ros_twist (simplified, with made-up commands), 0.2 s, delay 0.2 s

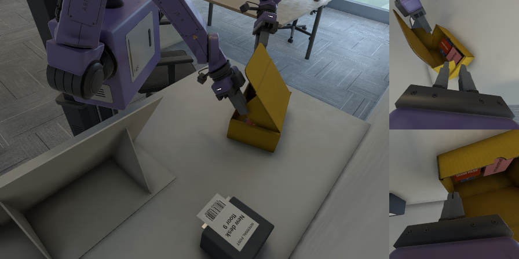R 471 -75 120, 62 -9 -78, 23 97 7, 2. L 491 191 179, 3 -70 -72, -26 69 -68, 26. Base. Camera 442 -681 596, -13 70 -70, 97 24 5

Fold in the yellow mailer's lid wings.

right_twist: {linear: {x: 0.000, y: 0.000, z: 0.000}, angular: {x: 0.00, y: 0.00, z: 0.00}}
right_gripper: {position: 0.000}
left_twist: {linear: {x: 0.017, y: -0.035, z: 0.066}, angular: {x: -1.15, y: 0.97, z: 0.14}}
left_gripper: {position: 0.026}
cmd_vel: {linear: {x: 0.000, y: 0.000}, angular: {z: 0.00}}
